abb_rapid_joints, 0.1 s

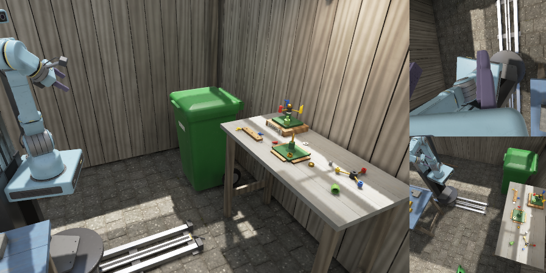R joints 64 -1 -2 87 -5 132 64, 302 -233 519, 53 45 -72, 27 -89 -37, 72. Torso joints 526. Base. Camera 599 -1274 832, 19 86 -48, 98 -21 0
MoveAbsJ [64.0,-1.2,-2.0,86.8,-5.2,132.4,64.1], vmax, fine, tool0;
g_MoveTo 72.0;
Set_torso [525.6];
Set_base [0.0,0.0,0.0];

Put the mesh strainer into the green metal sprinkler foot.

MoveAbsJ [64.0,-1.1,-2.0,86.8,-5.2,132.4,64.2], vmax, fine, tool0;
Set_base [58.0,11.9,-2.6];
